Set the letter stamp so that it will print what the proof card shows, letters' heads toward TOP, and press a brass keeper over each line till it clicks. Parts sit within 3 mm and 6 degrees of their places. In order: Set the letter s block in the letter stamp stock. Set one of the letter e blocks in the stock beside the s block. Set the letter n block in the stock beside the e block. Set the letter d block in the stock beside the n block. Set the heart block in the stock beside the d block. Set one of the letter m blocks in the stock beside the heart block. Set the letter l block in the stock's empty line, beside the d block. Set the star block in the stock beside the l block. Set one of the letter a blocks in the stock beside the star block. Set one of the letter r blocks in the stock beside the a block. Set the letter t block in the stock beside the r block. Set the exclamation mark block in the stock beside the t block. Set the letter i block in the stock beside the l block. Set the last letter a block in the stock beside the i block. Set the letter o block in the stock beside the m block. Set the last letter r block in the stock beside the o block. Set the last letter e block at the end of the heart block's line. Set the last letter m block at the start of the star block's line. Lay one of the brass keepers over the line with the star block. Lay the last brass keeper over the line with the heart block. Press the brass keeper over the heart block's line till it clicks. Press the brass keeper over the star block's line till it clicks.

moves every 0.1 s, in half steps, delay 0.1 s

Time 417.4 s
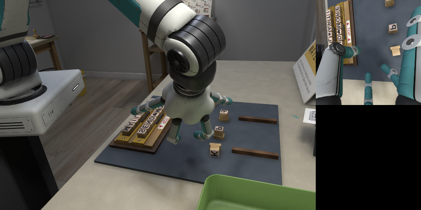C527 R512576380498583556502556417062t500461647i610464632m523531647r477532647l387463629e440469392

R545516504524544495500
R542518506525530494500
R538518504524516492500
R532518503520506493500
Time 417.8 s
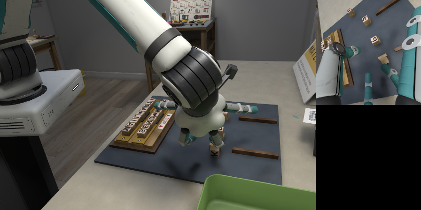C527 R522580381518571568481570432062t500461647i610464632m523531647r477532647l387463629e443474386

R525514504516502495500
R518510504512500496500
R510506503508500497500
hold
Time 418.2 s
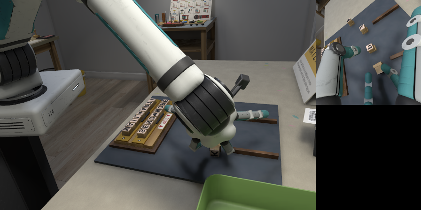C527 R528582382521563575482578440062t500461647i610464632m523531647r477532647l387463629e448481382

hold
hold
R498512501
R500526503502500499500
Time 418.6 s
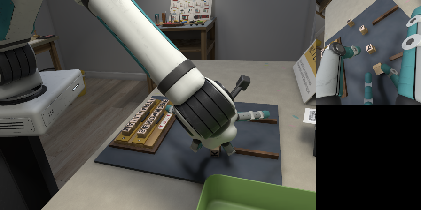C527 R528583382521562576483579441062t500461647i610464632m523531647r477532647l387463629e449482381

R500530503
R500528500
R499520498499500498500
R497514500t500502500i503499497m499499500r501498500
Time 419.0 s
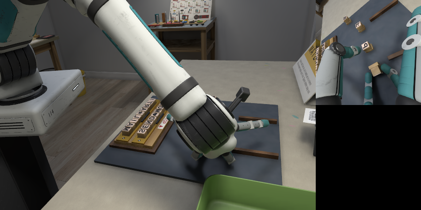C527 R528589382522561576483579441062t500461647i610464632m523531647r477532647l387463629e451485380

R498506501t500505500m497496500r503495500
R498502501
Rt500505500m497496500r503496500
Rt500505500m497496500r503496500
